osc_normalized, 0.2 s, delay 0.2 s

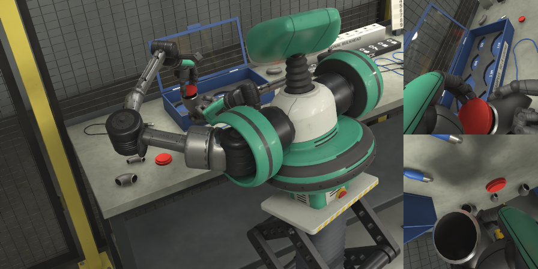R 521 -13 144, 100 7 2, -3 70 -71, 47, tips 19 20 124, 25 80 125, 5 82 126, -10 43 55, -22 42 50. L 523 15 224, 6 0 -100, -47 88 -3, 52, tips 14 -15 124, 24 -81 125, 6 -83 126, -10 -43 56, -22 -42 50. Base. Camera -673 829 977, 68 -48 -55, -63 -77 -11

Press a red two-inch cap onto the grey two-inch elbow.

[0.000, 0.000, 0.000, 0.000, 0.000, 0.000, 0.34, 0.000, 0.000, 0.000, 0.000, 0.000, 0.000, 0.000, 0.000, 0.000, 0.000, 0.000, 0.000, 0.000, 0.000, 0.000, -0.001, 0.000, -0.005, 0.000, 0.000, 0.000, 0.23, 0.000, 0.000, 0.000, 0.000, 0.000, 0.000, 0.000, 0.000, 0.000, 0.000, 0.000, 0.000, 0.000, 0.000, 0.000, 0.000, 0.000, 0.000]
